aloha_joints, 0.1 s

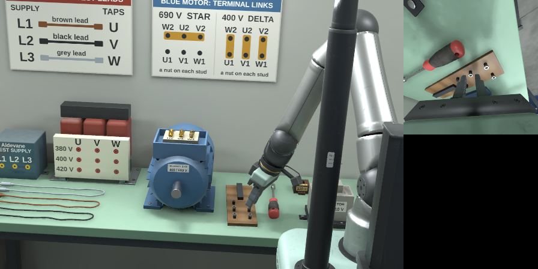R joints -11 30 25 134 48 -1 -79, 381 274 47, 18 34 -93, -89 46 0, 20. Torso joints 513. Camera -1182 352 800, 94 5 -34, 6 -100 4
[-0.196, 0.525, 0.433, 2.332, 0.835, -0.019, -1.385, 0.18, 0.513]

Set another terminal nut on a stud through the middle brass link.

[-0.183, 0.567, 0.456, 2.320, 0.824, -0.053, -1.384, 0.18, 0.513]
